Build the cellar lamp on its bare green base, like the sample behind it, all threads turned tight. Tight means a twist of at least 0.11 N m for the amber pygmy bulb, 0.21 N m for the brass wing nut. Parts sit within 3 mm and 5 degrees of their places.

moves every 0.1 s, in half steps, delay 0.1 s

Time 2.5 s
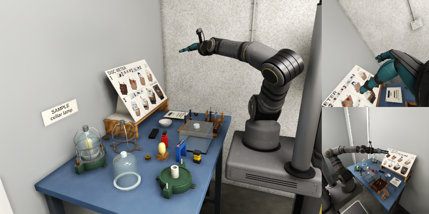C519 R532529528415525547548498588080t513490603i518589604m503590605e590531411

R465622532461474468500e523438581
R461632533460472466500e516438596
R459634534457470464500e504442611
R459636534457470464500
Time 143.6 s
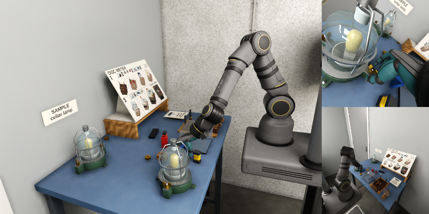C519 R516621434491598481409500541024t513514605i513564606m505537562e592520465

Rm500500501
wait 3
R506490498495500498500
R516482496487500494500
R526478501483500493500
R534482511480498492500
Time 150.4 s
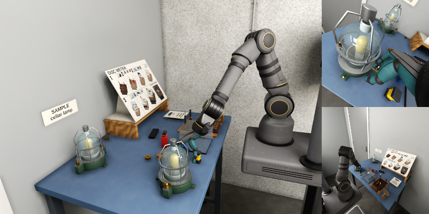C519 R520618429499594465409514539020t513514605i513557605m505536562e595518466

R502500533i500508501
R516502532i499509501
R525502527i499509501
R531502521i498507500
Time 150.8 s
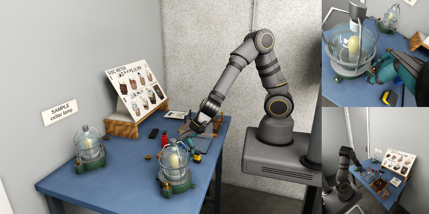C519 R520618433499594465409514539023t513514605i514563605m505536562e597518467

R530502512i498504500
R527500505i498500500
R520500497i498497500
R516500492i499494500
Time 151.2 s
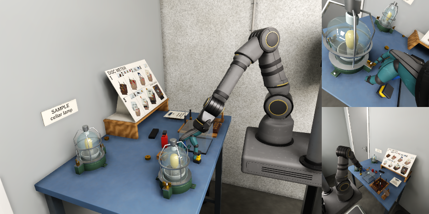C519 R524618435499594465409514539028t513514605i513572606m505536562e601516465

R512500487i500492500
R508500487i500491500
R507500489i501490499
Ri501490499
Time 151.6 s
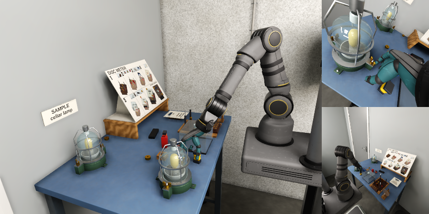C519 R525618433499594465409514540027t513514605i511571605m505536562e601516464

R504500494i502489499
Ri502489499
Ri503488499
Ri503487499
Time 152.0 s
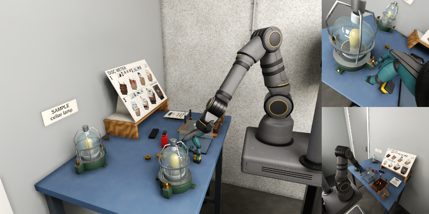C519 R525618433499594465409514540026t513514605i511569605m505536562e601516464

R502500493499504498500i503487499
R499498485500514494500i503486499
R497498480500526489500
R496496472499534485500i503487499
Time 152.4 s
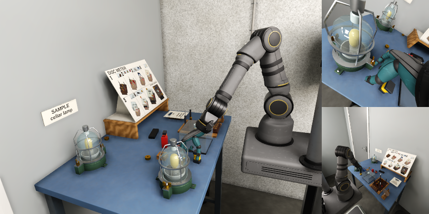C519 R525618433499594465412515544025t513514605i512567605m505536562e600517464

R495496468499538485500i503487499
R493496462497540486500
R489498459497538486500i504486498e453520504
R484498457496538484500i504485498
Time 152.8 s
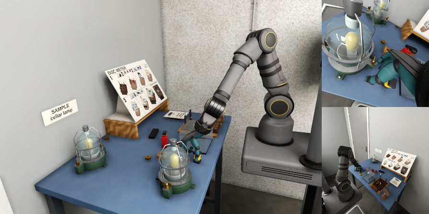C519 R524618430498594466425521563026t513514605i511567605m505536562e595518465

R482498456497532486500i505484498
Ri505482498
Ri505480498
R487502471i506478497
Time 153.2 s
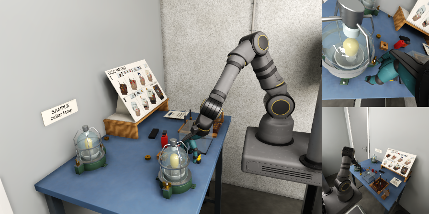C519 R523617428499595467441526577027t513514605i510571605m505536562e589521465

R488502472494494502500i506477497
Ri506476497
Ri506475496
R489502474i506473496
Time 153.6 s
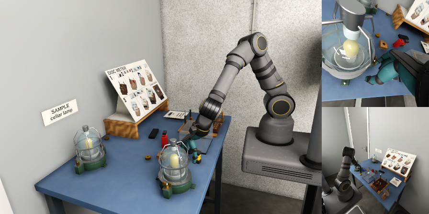C519 R523617428499595468443526578027t513514605i510571605m505536562e589521465

R493502486i506472495
R500498500
R503480509i506471494
R507456514i506473493
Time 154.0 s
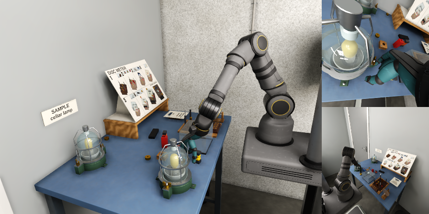C519 R523617429499594467442527577024t513514605i512564605m505536562e591520465

R525430510i505476493
R547416500i503485496
R575422496i498514505
R592432484i497521506
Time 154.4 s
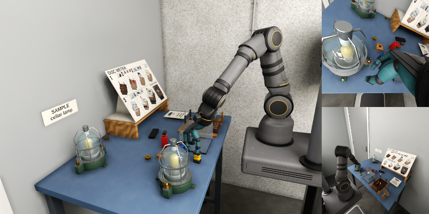C519 R529605430499594465440527575014t513514605i517546602m505536562e607515461

R590448478i497519504
R575460479i497510501
R548476487
hold
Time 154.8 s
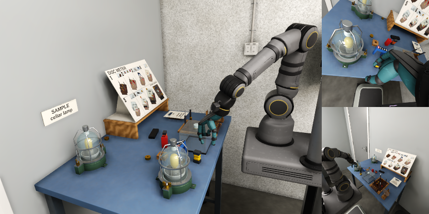C519 R542598427498594465439527575024t513514605i513564606m505536562e627515451

hold
R501498502
hold
hold
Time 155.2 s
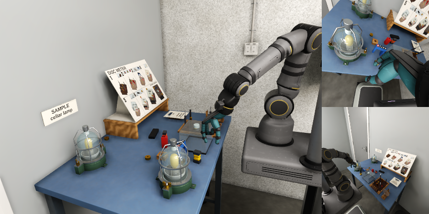C519 R543598426499594465439527575024t513514605i513565606m505536562e629516450

hold
hold
hold
hold
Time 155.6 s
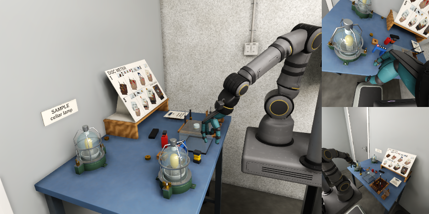C519 R543598426499594465439527575024t513514605i513565606m505536562e629516450

hold
hold
hold
hold
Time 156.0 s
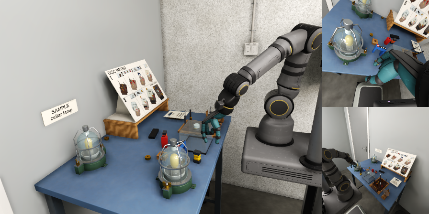C519 R543598426499594465439527575024t513514605i513565606m505536562e629516450

done
